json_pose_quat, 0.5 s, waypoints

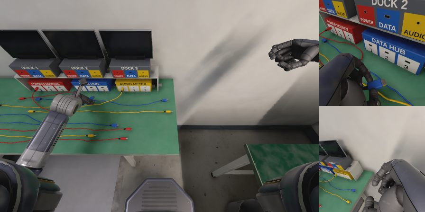R 480 -384 1143, -16 81 -56, 98 20 0, 11, tips 17 29 107, 18 66 108, 6 43 74, -10 40 66, -22 39 60. L 541 371 864, 42 -26 -87, -55 -83 -2, 5, tips 18 -32 106, 18 -60 108, 6 -44 63, -10 -42 56, -22 -42 51. Base. Head 0 54. Camera 106 -1 1412, 59 0 -81, 0 -100 0
{"right": {"position": [0.480, -0.384, 1.143], "rotation": [0.363, -0.560, -0.683, -0.297], "gripper": 0.011, "thumb": [0.017, 0.029, 0.107], "index": [0.018, 0.066, 0.108], "middle": [0.006, 0.043, 0.074], "ring": [-0.010, 0.040, 0.066], "little": [-0.022, 0.039, 0.060]}, "left": {"position": [0.541, 0.371, 0.864], "rotation": [0.066, 0.925, -0.281, 0.246], "gripper": 0.005, "thumb": [0.018, -0.032, 0.106], "index": [0.018, -0.060, 0.108], "middle": [0.006, -0.044, 0.063], "ring": [-0.010, -0.042, 0.056], "little": [-0.022, -0.042, 0.051]}, "base": [0.000, 0.000, 0.000], "head": [0.002, 0.942]}

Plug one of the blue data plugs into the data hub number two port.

{"right": {"position": [0.480, -0.384, 1.142], "gripper": 0.012, "thumb": [0.018, 0.029, 0.107], "index": [0.018, 0.065, 0.108], "middle": [0.006, 0.043, 0.075], "little": [-0.021, 0.039, 0.060]}, "left": {"position": [0.568, 0.410, 0.853], "rotation": [0.020, 0.960, -0.116, 0.255], "gripper": 0.000, "thumb": [0.018, -0.036, 0.105], "index": [0.019, -0.054, 0.106], "ring": [-0.010, -0.043, 0.056], "little": [-0.021, -0.041, 0.052]}, "head": [-0.001, 0.940]}
